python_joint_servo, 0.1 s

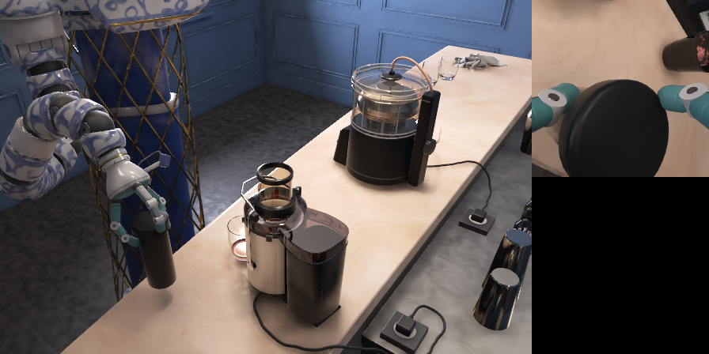R joints -33 16 29 31 68 -37 87, 741 160 194, 53 41 -74, 83 -45 34, 67, tips 0 -43 146, 34 20 146, -37 21 146. Torso joints 712. Camera 1512 320 802, -84 8 -54, 11 99 -2
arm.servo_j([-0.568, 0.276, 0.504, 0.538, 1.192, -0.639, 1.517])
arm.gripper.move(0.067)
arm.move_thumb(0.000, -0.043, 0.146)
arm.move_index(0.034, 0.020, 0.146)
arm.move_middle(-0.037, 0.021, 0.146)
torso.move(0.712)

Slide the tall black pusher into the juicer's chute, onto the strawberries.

arm.servo_j([-0.671, 0.296, 0.514, 0.498, 1.125, -0.633, 1.421])
arm.gripper.move(0.052)
arm.move_thumb(0.000, -0.030, 0.144)
arm.move_index(0.019, 0.011, 0.141)
arm.move_middle(-0.019, 0.011, 0.142)
